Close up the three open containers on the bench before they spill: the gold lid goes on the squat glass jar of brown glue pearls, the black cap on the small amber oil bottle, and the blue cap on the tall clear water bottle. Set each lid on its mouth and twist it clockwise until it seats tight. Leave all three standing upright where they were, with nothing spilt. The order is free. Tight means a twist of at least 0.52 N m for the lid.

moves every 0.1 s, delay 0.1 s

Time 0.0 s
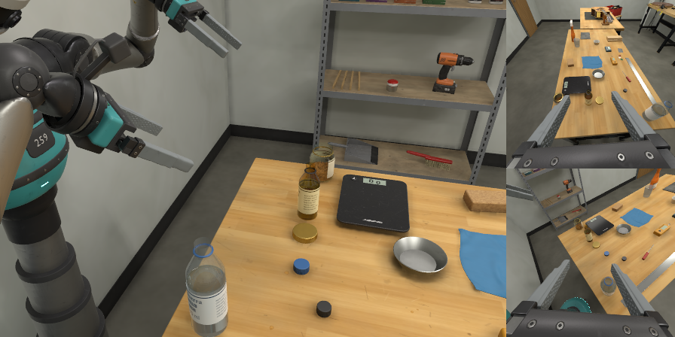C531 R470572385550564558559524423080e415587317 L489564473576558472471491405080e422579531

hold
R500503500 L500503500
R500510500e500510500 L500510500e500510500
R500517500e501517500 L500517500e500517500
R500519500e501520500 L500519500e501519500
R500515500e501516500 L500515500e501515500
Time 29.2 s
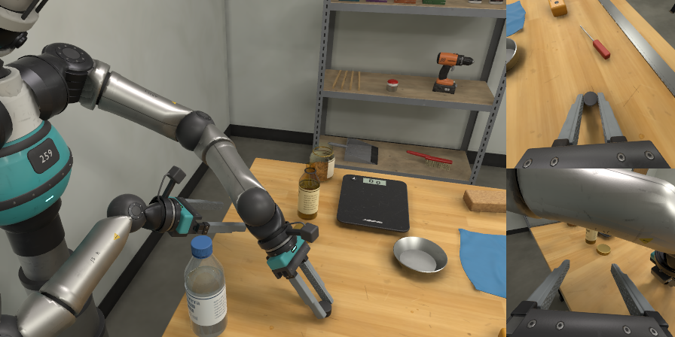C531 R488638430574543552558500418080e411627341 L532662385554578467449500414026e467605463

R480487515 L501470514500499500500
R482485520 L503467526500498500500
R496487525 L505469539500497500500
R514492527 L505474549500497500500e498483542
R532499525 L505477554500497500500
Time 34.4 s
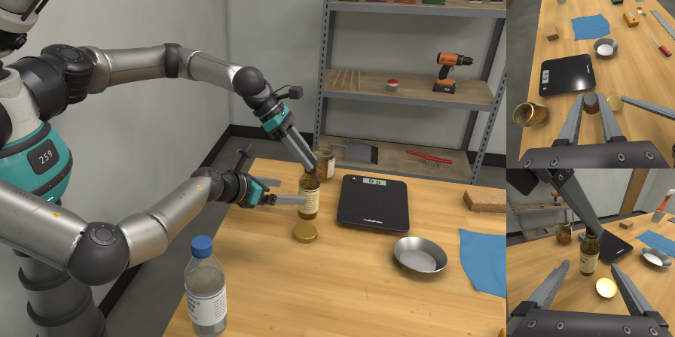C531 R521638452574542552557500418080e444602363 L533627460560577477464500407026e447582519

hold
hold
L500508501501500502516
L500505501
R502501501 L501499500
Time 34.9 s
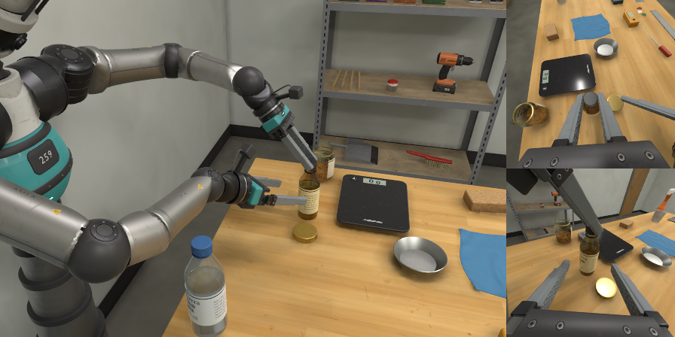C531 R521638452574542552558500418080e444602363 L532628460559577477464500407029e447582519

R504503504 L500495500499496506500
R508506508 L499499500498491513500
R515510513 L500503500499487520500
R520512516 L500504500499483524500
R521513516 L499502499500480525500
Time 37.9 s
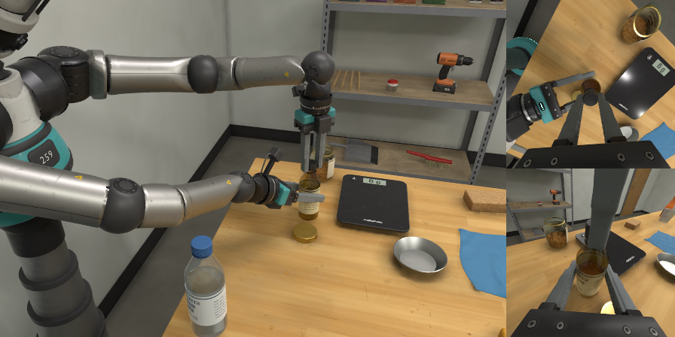C531 R536647464574542552558500418049e445600388 L532629459500600500590500544026e471580486

L500505500500529500500
L500505500500544500500
L500505500500551500500
L501504501500553500500
L501504501500553500500
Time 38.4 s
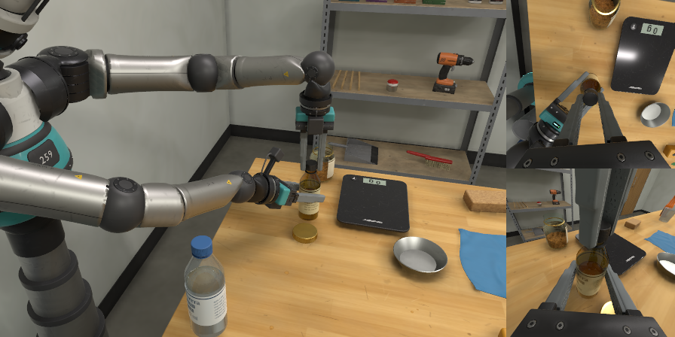C531 R536647464574543552557501418049e445600388 L532629459500600500599500484026e471580486

L501504500500552500500
L501504500500553499500
L501504500500553499500
L501504500500553500500
L502503499500553500500
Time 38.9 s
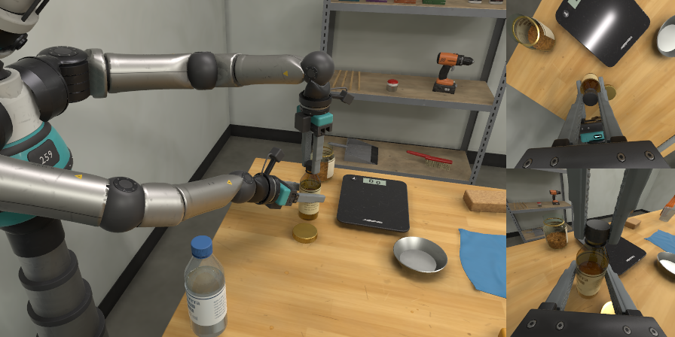C531 R536647464574543552557501418049e445600388 L532629460500600500540500409026e471578487

L502503499500552499500
L502503499500552499500
L502503499500553499500
L502503498500553499500
L501503498500553499500
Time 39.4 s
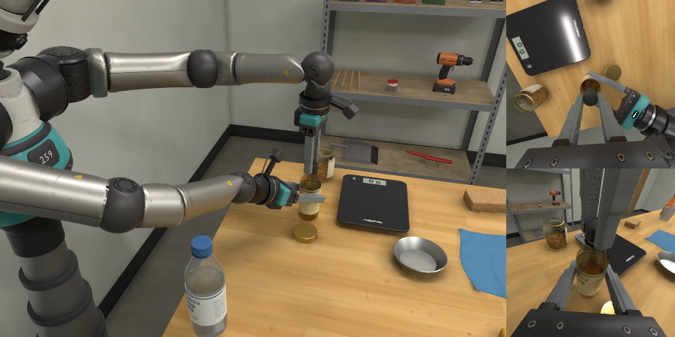C531 R536647463574542553557502418049e445600388 L532629460500600500446500416026e471577488

L501503498500553499500
L501502498500553500500
L501502497501553500500
L501502497500553500500
L500502498500553500500
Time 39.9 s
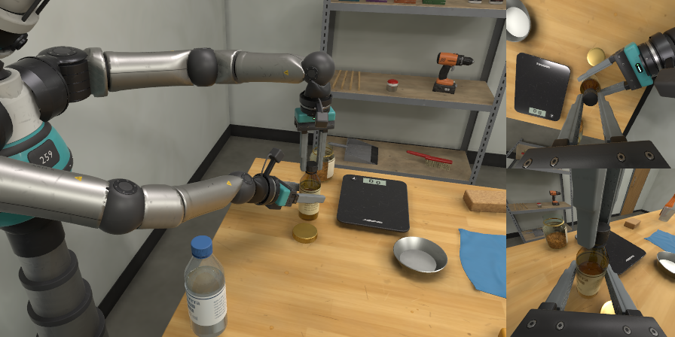C531 R536647463574542552557502418049e445601387 L532630460500600500400500499026e471576488

L500502498500553499500
L500502498500552500500
L500502498500547500500
L500502498500540500500
L499502498500534500500
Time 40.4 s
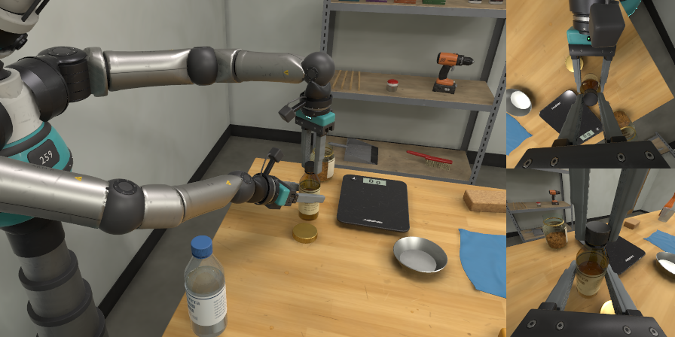C531 R536647463574542552557501418049e445601387 L532630460500600500434500576026e471576488

L499502498500528500500
L499502499501522500500
L500502499501516500500
L500501499500510500500
hold
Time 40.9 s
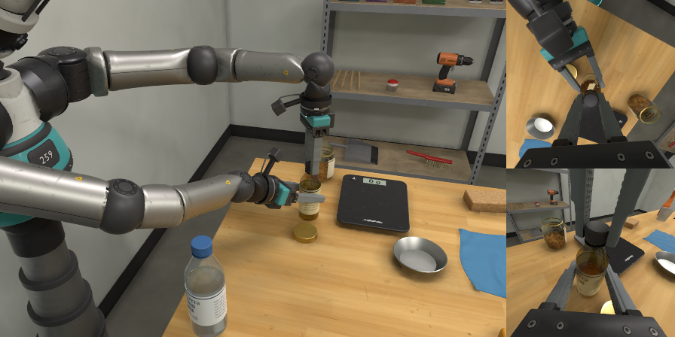C531 R536647463575542551556501417049e445601388 L532630460500600500479500598027e471575488

hold
R499500502499497500531 L500501499500503501516
hold
R499500501
hold
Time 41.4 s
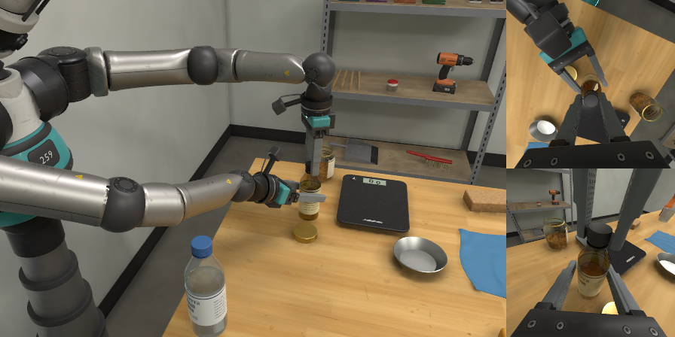C531 R536647464574543552557501418060e445600388 L532630459500600500482500598036e471575487

hold
L500500500
R499500499
R496499497 L500495500
R491496494 L499488500
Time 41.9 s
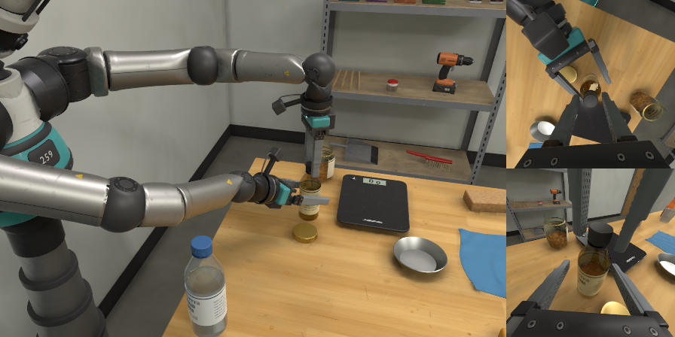C531 R536647464574543552558500419080e445600387 L532630459500600500483500599042e471575487

R483492488 L498480499500497499500
R474488484 L496476499500492499503
R465490483502500498500 L490482499501482497500
R457495487503500497500 L484493499502472496505
R451502494504500496500 L480504499501463495500
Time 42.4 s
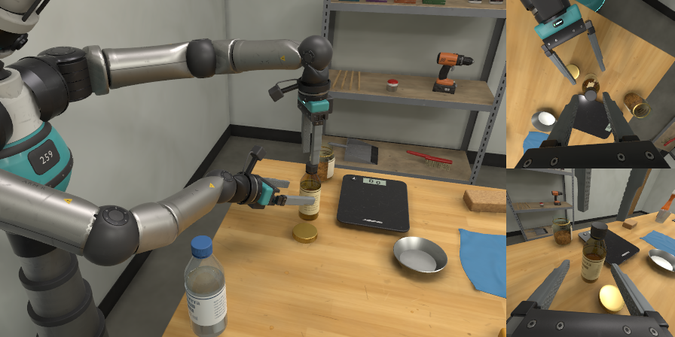C531 R524642457574541553558500419080e444604369 L530621459502600501470500595045e470572491

R448509501505499494500e468541481 L477512499500457493504
R448514504505499493500 L476515499500455492500
R450514505505499493500 L476515498499455492503
R461512504505499494500 L476515497497455491500
R473509503503499496500 L476515498496455490504
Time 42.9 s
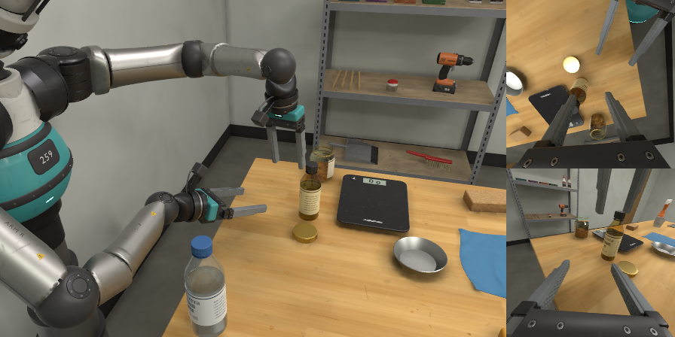C531 R497646456578529556559500419080e428623359 L518626458513599508412508546056e464576502

R486504503 L478515498495456489500
L481515497494456489504
R500501500 L490515495493456489500
L500515492492456488503
L510516488492457487500
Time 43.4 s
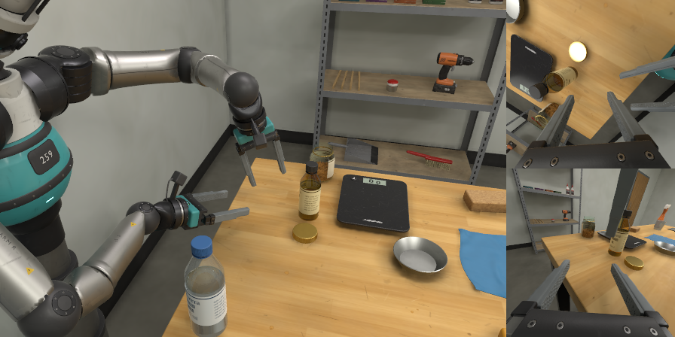C531 R489649457578525557559500419080e422628359 L507634457524596515411528464064e460582507

L518515486491458486504
L522515485489458485500
L523515485488458485504
L522515486488459484500
L522515486487460483503
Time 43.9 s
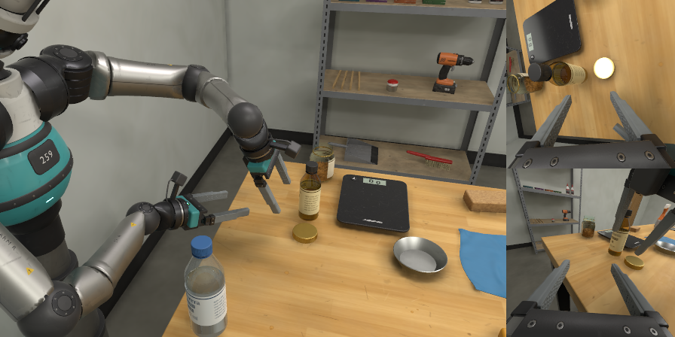C531 R489649457578525557559500419080e422628359 L516643449534591522475531408075e464591496

L521514486486462483500
L519513487487464484500
L515510489489472487500
L511507493492481490500
L506504497496490494500
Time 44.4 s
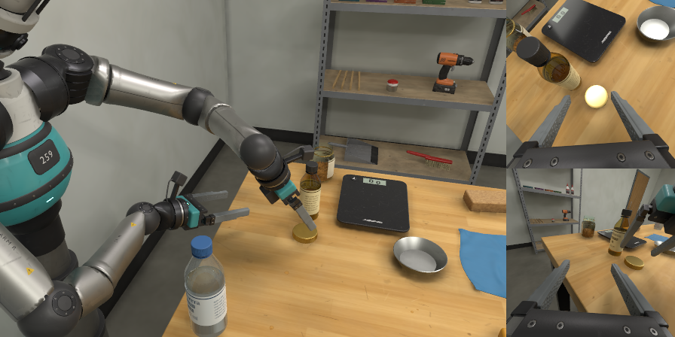C531 R490649457578525557559500419080e422628359 L527650442543586528545506411078e466600484

hold
hold
hold
L500506500
L501514500
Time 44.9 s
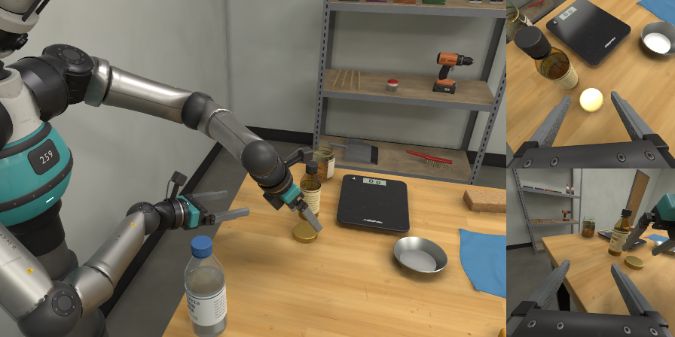C531 R489649457578525557559500419080e422628358 L529651441545584529553500415078e466601482

L501519500
L501520501
L500518501
L500513500
hold
